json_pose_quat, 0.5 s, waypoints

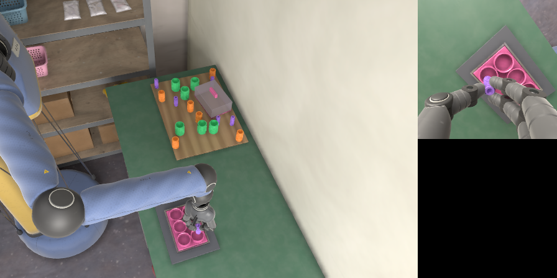R 594 -745 989, 0 0 -100, -67 74 0, 4, tips 0 -14 176, 15 12 178, -15 12 178. Camera 334 -1280 2363, 26 53 -81, 92 -38 5
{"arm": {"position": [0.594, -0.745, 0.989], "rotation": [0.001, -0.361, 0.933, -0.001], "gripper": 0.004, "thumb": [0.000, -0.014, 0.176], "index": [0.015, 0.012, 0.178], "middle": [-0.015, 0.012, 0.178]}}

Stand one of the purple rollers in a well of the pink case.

{"arm": {"position": [0.595, -0.745, 0.960], "rotation": [-0.014, -0.361, 0.932, 0.027], "gripper": 0.000, "thumb": [0.000, 0.003, 0.168], "index": [0.015, -0.002, 0.172], "middle": [-0.015, -0.002, 0.172]}}
